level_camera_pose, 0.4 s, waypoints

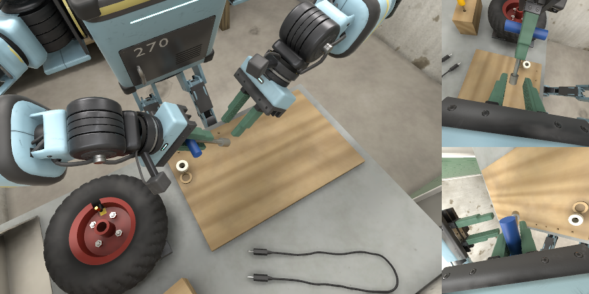R -51 429 256, 61 72 34, -63 70 -34, 17. L 10 422 289, -59 74 -34, -49 1 87, 30. Base. Camera 620, -3 87 49, 100 3 0
R487607314561572534437570466017 L503605322441574466451501587030 B500500500

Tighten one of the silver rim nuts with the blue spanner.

R466606302525595517429530437000 L510597326441574467451500587031
